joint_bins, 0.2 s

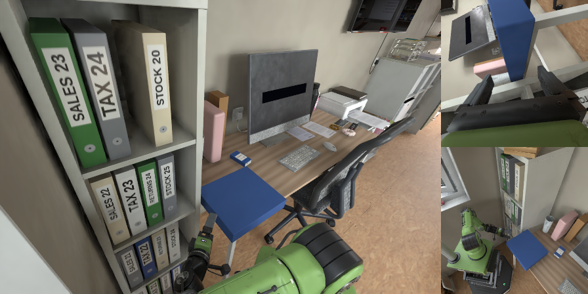R joints -33 93 -22 116 41 19 35, 274 -207 45, -10 -98 -19, 4 19 -98, 94. Torso joints 182. Camera 224 244 726, 8 -82 -57, -99 -15 8

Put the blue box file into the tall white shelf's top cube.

106 152 145 129 139 141 153 255 128
